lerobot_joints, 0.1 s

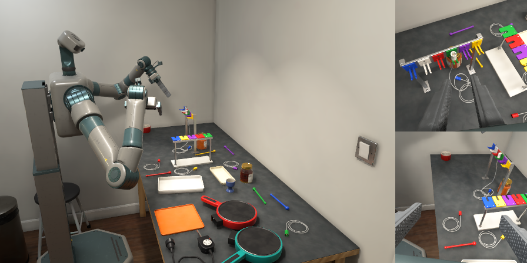R joints 17 54 32 144 -64 90 -2, 369 -263 419, 34 77 -54, 91 -42 -2, 128. L joints 65 41 -36 116 -111 98 35, 655 205 384, 50 -32 -80, -41 -91 11, 32. Torso joints 776. Base. Camera -27 -1699 836, 40 85 -33, 91 -43 0
{"right_j1.pos": 16.8, "right_j2.pos": 54.1, "right_j3.pos": 31.8, "right_j4.pos": 144.1, "right_j5.pos": -63.9, "right_j6.pos": 89.9, "right_j7.pos": -1.7, "right_grip.pos": 100, "left_j1.pos": 65.2, "left_j2.pos": 41.3, "left_j3.pos": -35.9, "left_j4.pos": 116.5, "left_j5.pos": -111.3, "left_j6.pos": 98.2, "left_j7.pos": 34.9, "left_grip.pos": 25, "t1.pos": 775.9, "forward.pos": 0.0, "left.pos": 0.0, "turn_left.pos": 0.0}

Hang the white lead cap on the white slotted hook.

{"right_j1.pos": 16.9, "right_j2.pos": 54.1, "right_j3.pos": 31.9, "right_j4.pos": 144.1, "right_j5.pos": -63.7, "right_j6.pos": 89.8, "right_j7.pos": -1.6, "right_grip.pos": 100, "left_j1.pos": 74.7, "left_j2.pos": 33.6, "left_j3.pos": -50.8, "left_j4.pos": 104.5, "left_j5.pos": -117.1, "left_j6.pos": 101.8, "left_j7.pos": 44.6, "left_grip.pos": 25, "t1.pos": 775.4, "forward.pos": 0.0, "left.pos": 0.0, "turn_left.pos": 0.0}
